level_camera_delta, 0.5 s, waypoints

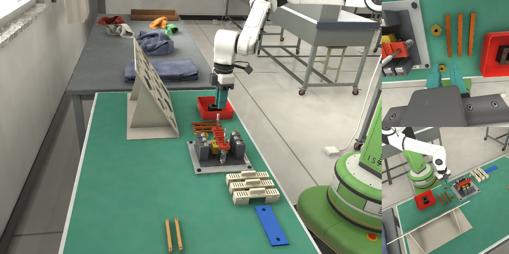R 129 510 1085, 0 100 0, -26 0 96, 20. Base. Camera 639, 2 49 87, 100 -4 0

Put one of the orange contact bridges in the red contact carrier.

R501576512500513500500 B500500500
